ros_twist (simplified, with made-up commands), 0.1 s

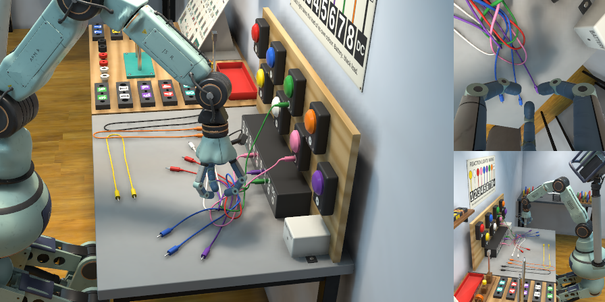R 450 -259 105, 3 -21 -98, 9 -97 21, 30, tips 0 -23 133, 20 12 133, -20 11 132. Base. Camera 202 -1495 988, 18 84 -52, 98 -19 4

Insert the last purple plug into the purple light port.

twist: {linear: {x: -0.066, y: -0.144, z: -0.016}, angular: {x: 0.19, y: -0.04, z: -1.10}}
gripper: {position: 0.030}
thumb: {thumb_x: 0.000, thumb_y: 0.000, thumb_z: 0.000}
index: {index_x: 0.000, index_y: 0.000, index_z: 0.000}
middle: {middle_x: 0.000, middle_y: 0.000, middle_z: 0.000}
cmd_vel: {linear: {x: 0.000, y: 0.000}, angular: {z: 0.00}}
